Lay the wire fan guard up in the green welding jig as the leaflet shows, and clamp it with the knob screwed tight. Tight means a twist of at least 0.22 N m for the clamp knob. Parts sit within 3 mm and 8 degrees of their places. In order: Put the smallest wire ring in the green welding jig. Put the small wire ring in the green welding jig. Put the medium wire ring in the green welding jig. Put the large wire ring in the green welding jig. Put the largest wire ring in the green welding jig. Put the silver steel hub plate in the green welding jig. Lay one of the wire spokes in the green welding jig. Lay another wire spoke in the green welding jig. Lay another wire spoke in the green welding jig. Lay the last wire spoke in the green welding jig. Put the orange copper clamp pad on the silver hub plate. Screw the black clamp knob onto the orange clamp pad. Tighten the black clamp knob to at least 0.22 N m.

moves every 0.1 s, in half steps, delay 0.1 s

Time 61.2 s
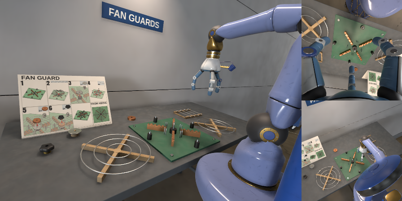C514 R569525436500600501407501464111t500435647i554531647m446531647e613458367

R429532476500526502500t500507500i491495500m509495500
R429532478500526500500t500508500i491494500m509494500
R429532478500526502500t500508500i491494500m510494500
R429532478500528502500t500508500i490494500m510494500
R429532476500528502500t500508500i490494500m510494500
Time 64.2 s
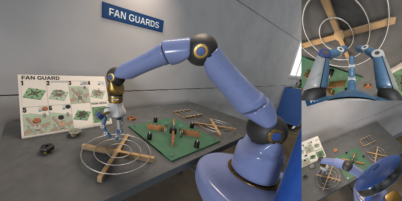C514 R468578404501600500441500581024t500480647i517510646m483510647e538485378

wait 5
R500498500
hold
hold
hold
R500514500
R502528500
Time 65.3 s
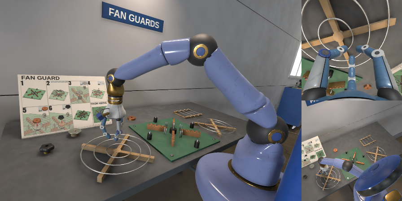C514 R467579404500600500441500581024t500480647i517510646m483510647e538485378

R502536500
R502536500
R502536500
R502530500
R502516500
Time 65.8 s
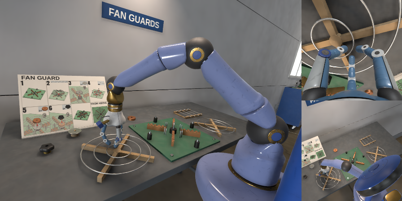C514 R468587404500600500441500581024t500480647i517510646m483510647e535488378

hold
Rt500497500
Rt500504500i496498500m504497500
Rt500503501
Ri496497500m504497500
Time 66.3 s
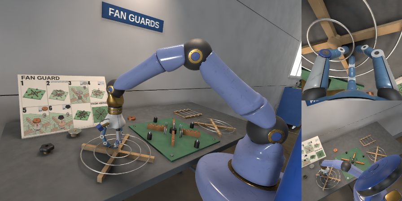C514 R468590404500600500441500581020t500483646i516510647m484509647e535489378

R500500500t500504500i496497500m505498500
Rt500505500i496497500m505498500
Rt500505500i496498500m505498500
Rt500505500i495498500m505497500
Rt500505500i495498500m505497500
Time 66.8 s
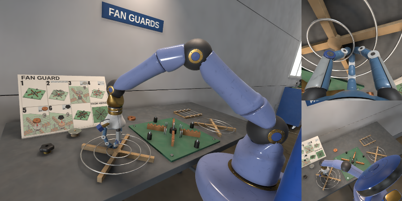C514 R468590404500600500441500581006t500490647i510506647m491506647e535489378

Rt500505500i495497500m505497500
Rt500504500i495497500
Rt500505497i494496496m507495496
Rt500510495i488492492m513492492
Rt500514493i484490489m517490489
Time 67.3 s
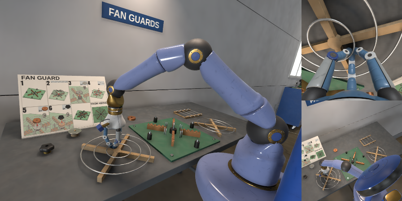C514 R468590404500600500441500581000t500493647i506504647m494504648e535489378

hold
hold
R502482498t500512493
R507462493
R513442483
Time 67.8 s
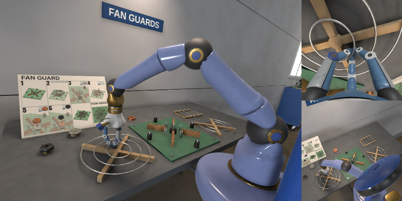C514 R468587403500600500441500581000t500495647i506504647m495504647e535488378

R518434475i485491490m516490489
R524434465
R533442456
R538454449
R541462444
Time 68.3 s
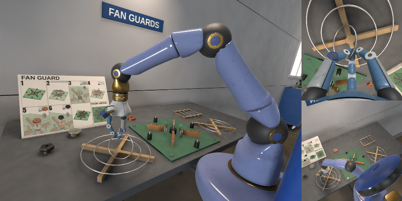C514 R474572395499600500441500581000t500495647i506504647m494504648e545478374

R536462451
R530452462
R522438486
R522430508
R541448537
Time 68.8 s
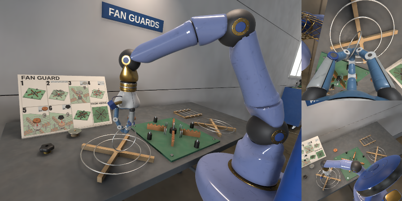C514 R483559386499600500441500581000t500495647i506504647m494504648e557469369

R565476560
R580494571
R584500574
R582502573
R582502575
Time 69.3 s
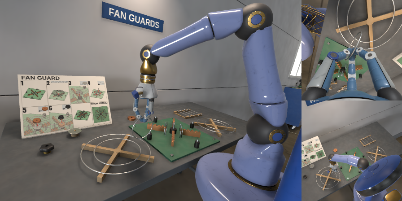C514 R500554402499600500441500581000t500495647i506504647m494504648e570463373

R584500574
R582500575
R582502573
R582502573
R582502573
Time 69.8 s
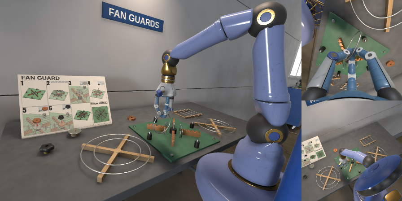C514 R522555422499600500441500581000t500495647i506504647m494504648e581460377

R582502575
R578502572500500500500
R573502566
R558502551
R541500535
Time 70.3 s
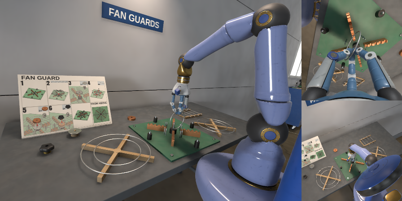C514 R542555440499600500441500581000t500495647i506504647m494504648e586459380

R522500519
hold
hold
hold
hold
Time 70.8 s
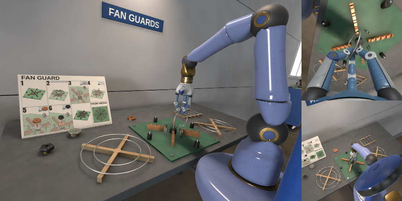C514 R546556443500600500441500581000t500495647i506504647m494504648e586459381

R500514502
R501530504e480506503
R501542506
R500544510
R488532526
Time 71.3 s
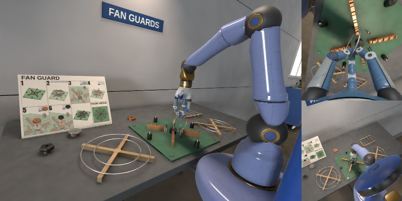C514 R546562444500600500441500581000t500495647i506504647m494504648e583460382

R473522541
R466518547
R466524547
R469532544
R472538539
